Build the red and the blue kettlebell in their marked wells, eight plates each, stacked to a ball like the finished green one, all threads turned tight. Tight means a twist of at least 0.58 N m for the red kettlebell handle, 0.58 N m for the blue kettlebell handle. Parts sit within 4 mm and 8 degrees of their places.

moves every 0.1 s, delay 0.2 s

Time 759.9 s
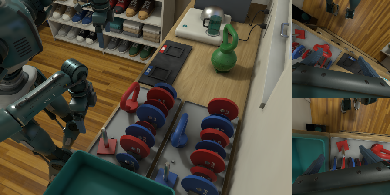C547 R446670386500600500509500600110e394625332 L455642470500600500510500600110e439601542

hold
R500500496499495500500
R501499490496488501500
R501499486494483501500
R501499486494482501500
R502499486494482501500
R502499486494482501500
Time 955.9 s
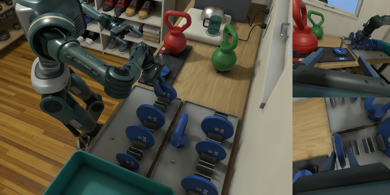C547 R518699450548585479459500409034e477632391 L483684532573510433432501426110e384666615

R500499500500500499466
hold
R500500500500500500500
hold
hold
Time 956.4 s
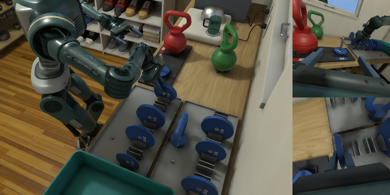C547 R518699450548585479460500409014e477632391 L483684532573510433432501426110e384666615

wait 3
R500490500
R500478500
R501463501
R499454502500500498500
R500458504506502494500
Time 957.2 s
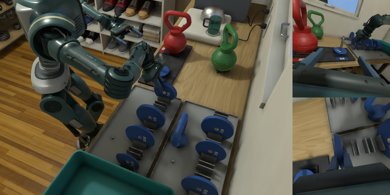C547 R518694450547586479460500409014e476629390 L483684531573510433432501426110e384666615

R500466507512504491500
R498473513515506489500e493495492
R496473520515506488500e498494497
R494476526515505488500e503497503
R493478530515505488500e508499509
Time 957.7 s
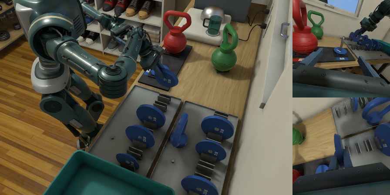C547 R518676454556582490455521413014e473625386 L483684531573510433432501426110e384666615

R492481532515505488500e513502514
R493483533515505488500e515502518
R493487534515505489500
R493489534515504488500
R493492533515504488500
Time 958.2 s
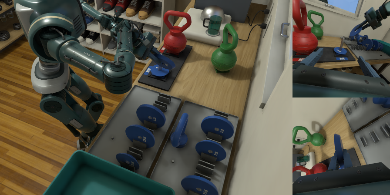C547 R515667470572569505455552428014e479626394 L483684532573510433432501426110e384666615

R493494532516503488500
R494497530516503488500
R495500527515502487500
R497503523515501488500
R499505519516500488500
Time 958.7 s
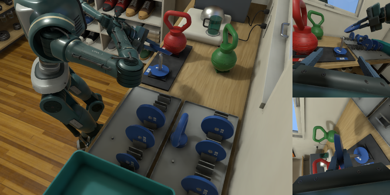C547 R511665487585550517464578449014e486634407 L483684532573510433432501426110e384666615

R501507515517500488500
R502509511517499488500
R504510506517498489500
R505511504517497489500e492515493
R505511502517497489500
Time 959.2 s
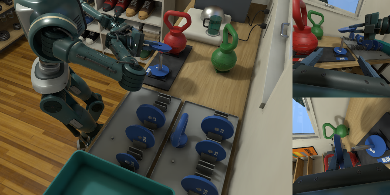C547 R512670496592526528481595475014e485646409 L483684532573510433432501426110e384666615

R503511501515497490500
R500506500509498494500
R499500500504499497500
hold
R500497500
